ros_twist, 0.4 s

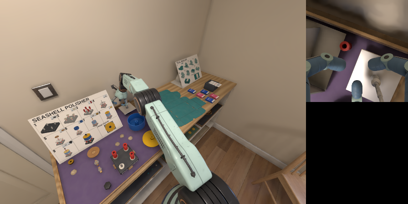R 750 -102 968, 29 22 -93, -11 -96 -26, 38, tips 0 -27 132, 24 14 133, -23 13 132. Base. Camera 34 154 1571, 58 -50 -64, -65 -76 0

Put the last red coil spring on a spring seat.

twist: {linear: {x: 0.055, y: 0.091, z: -0.105}, angular: {x: 0.32, y: 0.14, z: -0.83}}
gripper: {position: 0.039}
thumb: {thumb_x: 0.000, thumb_y: 0.000, thumb_z: 0.000}
index: {index_x: 0.000, index_y: 0.000, index_z: 0.000}
middle: {middle_x: 0.000, middle_y: 0.000, middle_z: 0.000}
cmd_vel: {linear: {x: 0.000, y: 0.000}, angular: {z: 0.000}}
